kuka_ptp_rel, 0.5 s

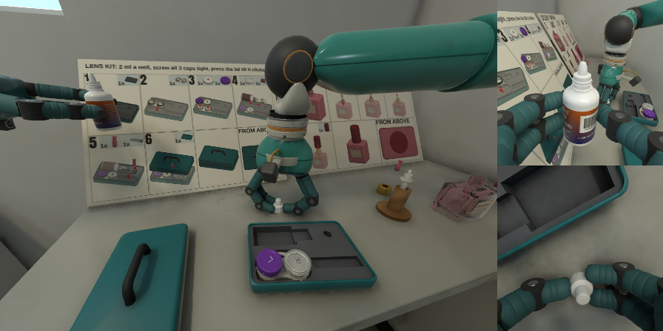R joints 76 53 -67 112 73 -87 21, 421 -139 1, -1 0 -100, 59 80 0, 11, tips 0 -15 129, 12 12 130, -12 13 131. L joints 107 75 -120 95 -150 -54 -42, 501 131 184, 6 -98 -18, -100 -6 -1, 26, tips 0 22 145, 12 -21 146, -12 -21 146. Torso joints 445. Base. Head -14 26. Camera 194 -23 217, 87 -22 -44, -25 -97 0

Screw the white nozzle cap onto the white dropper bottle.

R: GRIP(0.0)
R: SET_thumb({thumb_x 0.0, thumb_y 1.1, thumb_z 0.8})
R: SET_index({index_x 0.0, index_y -2.3, index_z -0.7})
R: SET_middle({middle_x 0.0, middle_y -2.1, middle_z -0.9})
L: GRIP(11.2)
